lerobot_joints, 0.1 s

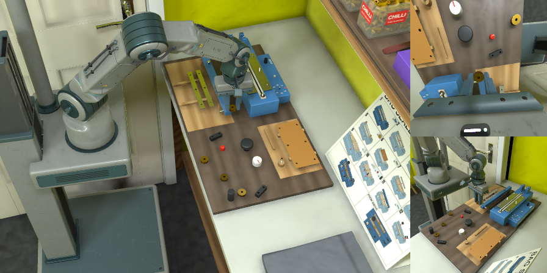R joints 42 34 54 114 -37 50 -59, 509 -1 115, 0 0 -100, -100 -1 0, 24. Torso joints 468. Camera 217 -1179 1383, 11 64 -76, 98 -17 0
{"j1.pos": 42.2, "j2.pos": 34.2, "j3.pos": 54.0, "j4.pos": 114.3, "j5.pos": -36.6, "j6.pos": 50.3, "j7.pos": -58.8, "grip.pos": 21, "t1.pos": 467.8}

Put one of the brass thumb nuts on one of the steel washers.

{"j1.pos": 41.2, "j2.pos": 38.8, "j3.pos": 57.8, "j4.pos": 108.6, "j5.pos": -39.9, "j6.pos": 55.3, "j7.pos": -75.1, "grip.pos": 0, "t1.pos": 467.8}
